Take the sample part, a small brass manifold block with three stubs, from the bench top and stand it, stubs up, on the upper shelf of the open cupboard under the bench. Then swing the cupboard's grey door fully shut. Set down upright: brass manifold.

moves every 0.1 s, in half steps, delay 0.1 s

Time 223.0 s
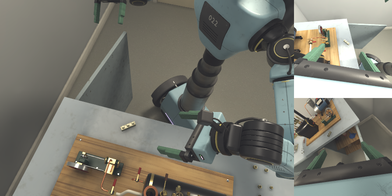C562 R461641412487561422414532539110e489668495 L514629298432566532553514584110e605645282

hold
L500500502
L499502508500504502500
L496504520501508506500e510498500
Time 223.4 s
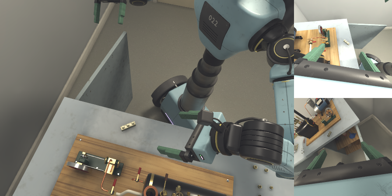C562 R461641412487561422414532539110e489668495 L514629298432566532553514584110e605645282

L494506531502514509500e519494497
L494506544504518513500e523494498
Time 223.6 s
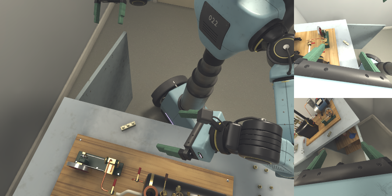C562 R461641412487561422414532539110e489668495 L513629301431564535556515582110e607645282

L494508554507522516500e531494498
L497510562511522518500e535492498
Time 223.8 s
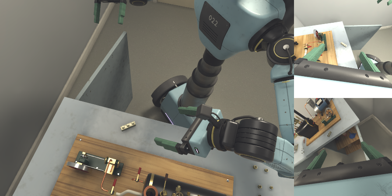C562 R461641412487561422414532539110e489668495 L512630306431560541561517577110e610644282

L499512569514522521500e541492499
L501510571520520522500e543488500
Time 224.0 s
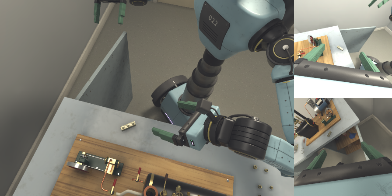C562 R461641412487561422414532539110e489668495 L512631313431553549566519573110e614643282

L504510568524516523500e542486502
L505510560527510521500e546484502
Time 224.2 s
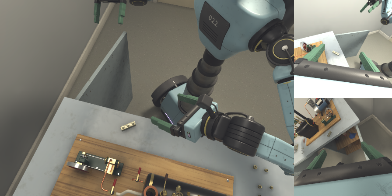C562 R461641412487561422414532539110e489668495 L512632321431543558570519569110e618642282

L505512550529500520500e548478503
L504516533532490516500e548476505
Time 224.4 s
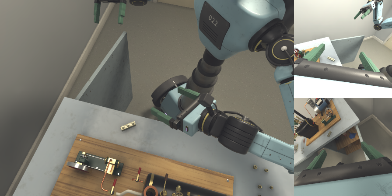C562 R461641412487561422414532539110e489668495 L512633327430532564570518569110e623639282

L503520517530482512500e544476506
L504528501527474507500e543476508
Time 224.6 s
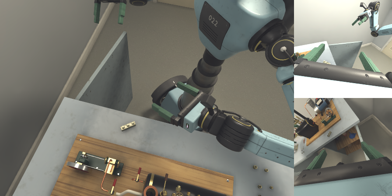C562 R461641412487561422414532539110e489668495 L513635330425520563566513574110e628637283

L505538487524468500500e541472508
L505546474519464495500e537470507
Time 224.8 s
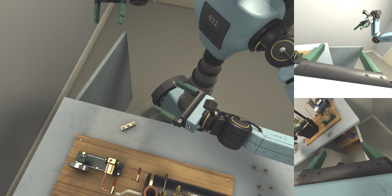C562 R461641412487561422414532539110e489668495 L513639330419513557558507581110e633634284

L508552467514462490500
L515558464510464488500
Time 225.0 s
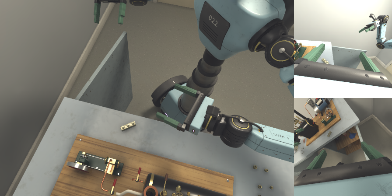C562 R461641412487561422414532539110e489668495 L514644327412511546546500589110e636631285

L519556465507468485500
L520552467503472484500
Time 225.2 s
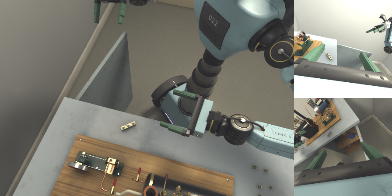C562 R461641412487561422414532539110e489668495 L516650323407514535534494594110e639629286

L520542471501476486500
L516534481500482488500
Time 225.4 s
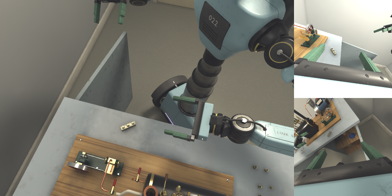C562 R461641412487561422414532539110e489668495 L518655320405519525524491597110e641627286

L510520488499490494500
L505508495
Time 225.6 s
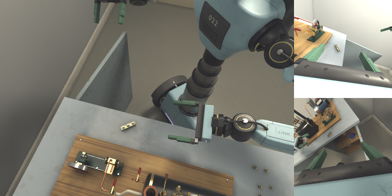C562 R461641412487561422414532539110e489668495 L519659318405522520518490598110e641626287

hold
L502502500500500498500
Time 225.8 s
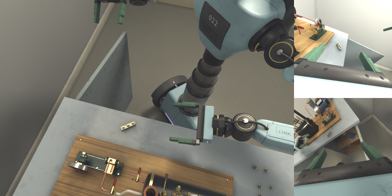C562 R461641412487561422414532539110e489668495 L519659317404523519518491598110e642626287

hold
L498500502500500500494
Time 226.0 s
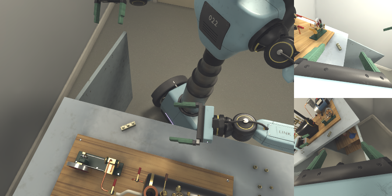C562 R461641412487561422414532539110e489668495 L520659317405523519517491598110e642626287

L484504501500494498500
L471510503499488494483
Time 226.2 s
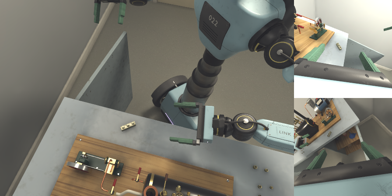C562 R461641412487561422414532539110e489668495 L519659317405523518517491598104e640628286

L456520506498480487500
L441528509497474483490e418570483
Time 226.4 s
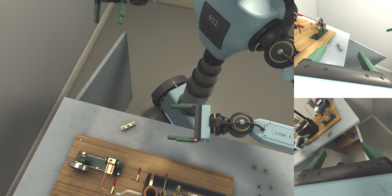C562 R461641412487561422414532539110e489668495 L515661318404526513511490599093e635633285

L435532512495472481500
L433532512495470481489
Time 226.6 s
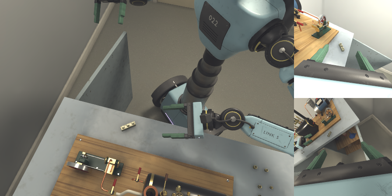C562 R461641412487561422414532539110e488668495 L508664319405532503500491600083e624642283

L433532512497468481500
L433530510497468481490
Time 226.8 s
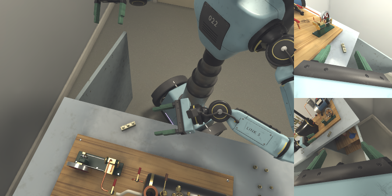C562 R461641412487561422414532539110e488668495 L501667320408539492488492599072e611650284

L433530510495468481500
L435528510495468481495
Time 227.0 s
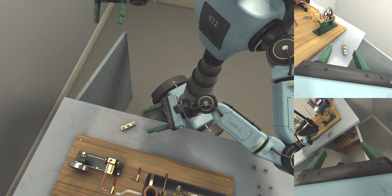C562 R461641412487561422414532539110e488668495 L493670321413545481476494597061e597655287

L443524510497472485500
L458518506498478487500
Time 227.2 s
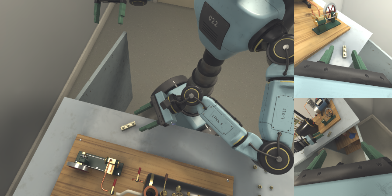C562 R461641412487561422414532539110e488668495 L486673323419551471465497594056e585659291

L475510503498486491500
hold
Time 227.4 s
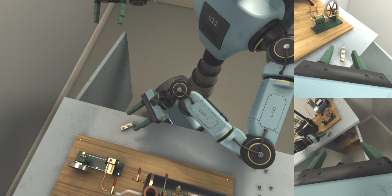C562 R461641412487561422414532539110e488668495 L482675323423554465458499591056e580660294

hold
hold
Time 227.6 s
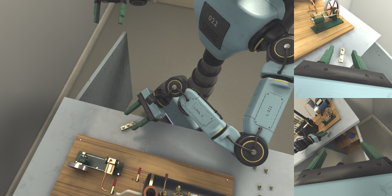C562 R461641412487561422414532539110e488668495 L482675324424554464457501590056e579660294

hold
L500502500
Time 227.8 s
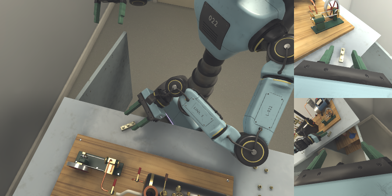C562 R461641412487561422414532539110e488668495 L482675323424554464457500590056e579660294

L500502498
hold
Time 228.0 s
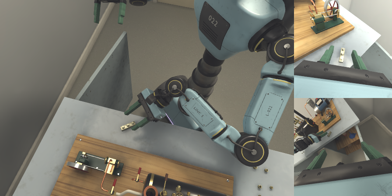C562 R461641412487561422414532539110e488668495 L482675323424554464457500590056e579660294

hold
L498502500500500500489
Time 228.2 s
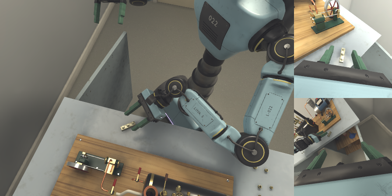C562 R461641412487561422414532539110e488668495 L482675323424554464457500590056e579660294

L488516498500502500500
L480530496502504500491
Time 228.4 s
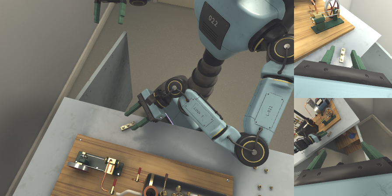C562 R461641412487561422414532539110e488668495 L481677323424554464458500591045e579660294

L482540497
L488542498
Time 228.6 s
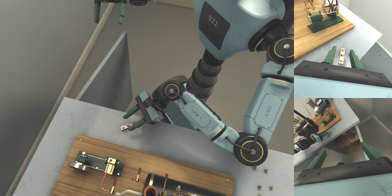C562 R461641412487561422414532539110e488668495 L479681323423554466459500591042e579661295

L496538501
L498530502
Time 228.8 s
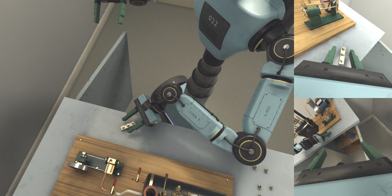C562 R461641412487561422414532539110e488668495 L478685322423554465459500591042e580663296

L500518500
hold
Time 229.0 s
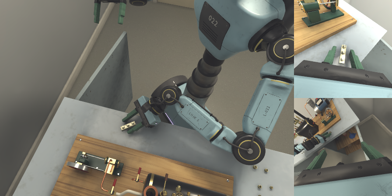C562 R461641412487561422414532539110e488668495 L478687323423554466459500591042e580664296

hold
L500500500500500500460
L500500500500500500460
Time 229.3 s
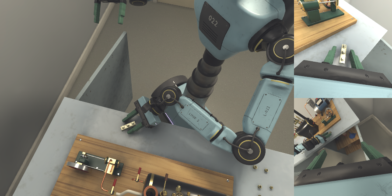C562 R461641412487561422414532539110e488668495 L478687323423554466459500591042e580664296

L500500500500500500460
L500500500500500500471
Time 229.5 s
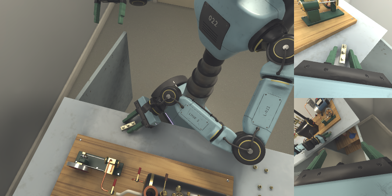C562 R461641412487561422414532539110e488668495 L478687323423554466459500591022e580664296

hold
hold
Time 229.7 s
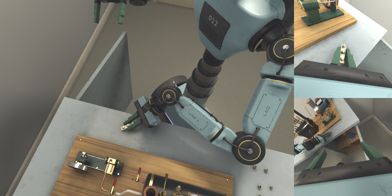C562 R461641412487561422414532539110e488668495 L478687323423554466459500591015e580664296

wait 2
L500472500
L499446504
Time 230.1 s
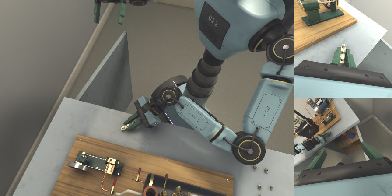C562 R461641412487561422414532539110e488668495 L478687323423554466459500591015e580663296

L494438531498492502500
L491452561498482502500
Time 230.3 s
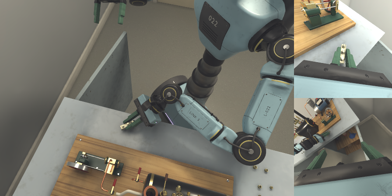C562 R461641412487561422414532539110e488668495 L478680323424554465458500591015e576661296

L488478587498476502500
L486504595498470502500
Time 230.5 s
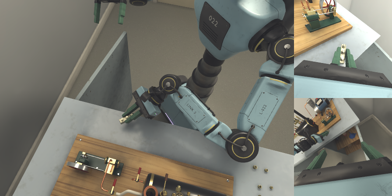C562 R461641412487561422414532539110e488668495 L477676331426553459451500587015e567663303

L486530589498466502500
L486550575500464500500
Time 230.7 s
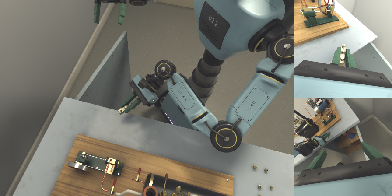C562 R461641412487561422414532539110e488668495 L475677341431553450441500581015e557667314

L487574550500464500500
L486592530502464498500
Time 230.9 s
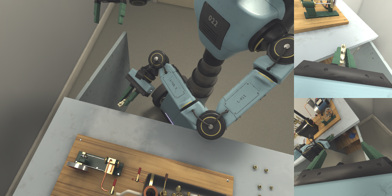C562 R461641412487561422414532539110e488668495 L474684349439553441431500572015e552670325

L487600514502464498500
L489602506502466498500
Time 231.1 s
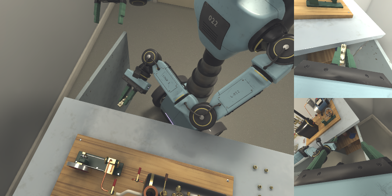C562 R461641412487561422414532539110e488668495 L472694351448554434421500562015e550674333

L491586502502474498500
L494564501502482498500
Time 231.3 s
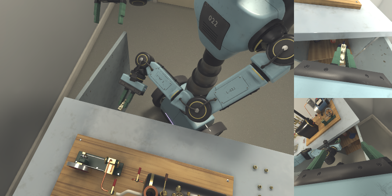C562 R461641412487561422414532539110e488668495 L471705352457555428414501551015e549676341

L496534499502490500500
hold
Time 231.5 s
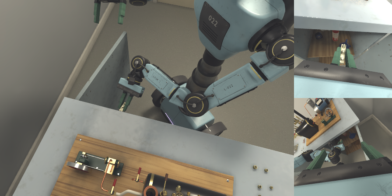C562 R461641412487561422414532539110e488668495 L470711352462555426411501546015e549676344

L500500500
hold
